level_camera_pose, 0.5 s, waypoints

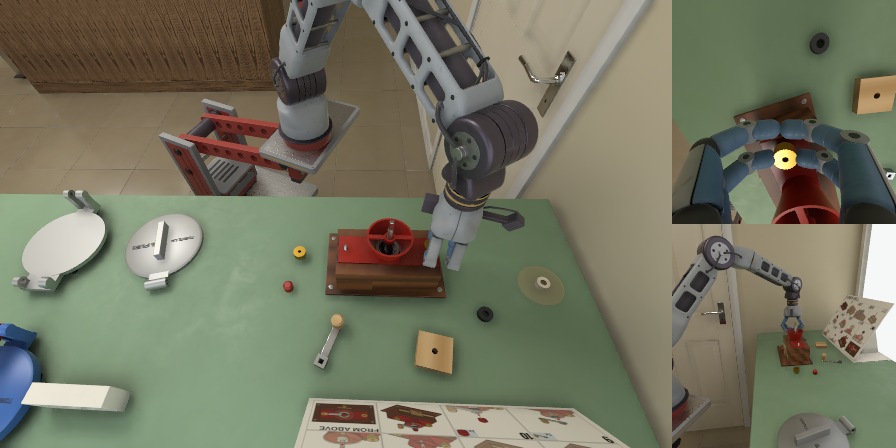R 171 504 295, 0 100 -2, -33 -2 -95, 0, tips 19 -11 127, 18 4 126, -18 19 130, -18 -17 130. Camera 593, -3 81 58, 100 4 0
R543626324500600498467498405000t500500500i500500500m500500500r500500500

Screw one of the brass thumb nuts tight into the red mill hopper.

R542626322500600499438499422000t500497501i500502501m500494498r500506497
